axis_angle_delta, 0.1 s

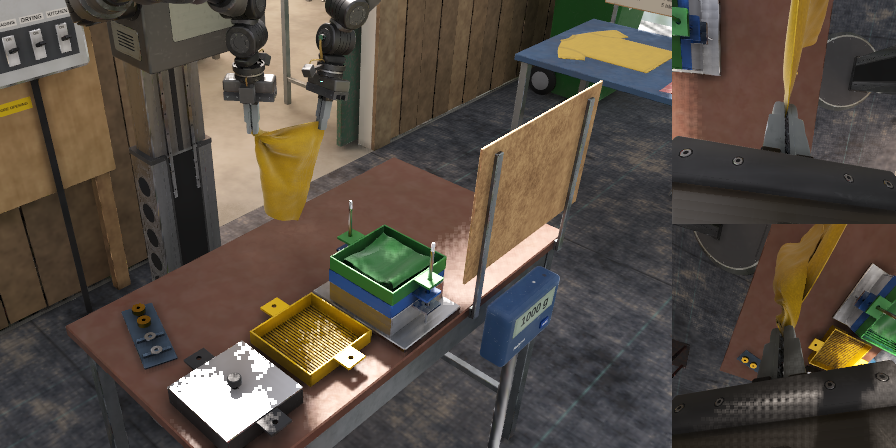R 376 -80 350, 1 0 -100, 76 65 0, 2. L 382 130 290, 5 -29 -96, -99 12 -9, 2. Base. Camera 1528 -982 1049, -58 60 -55, 71 70 1

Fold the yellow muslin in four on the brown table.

right position: -0.5 -0.1 -0.8; rotation: 0.00 0.03 -1.00 9.3; gripper: 0.2
left position: -0.7 1.0 0.5; rotation: 0.86 0.25 0.45 4.1; gripper: 0.0
base: 0.0 0.0 0.0
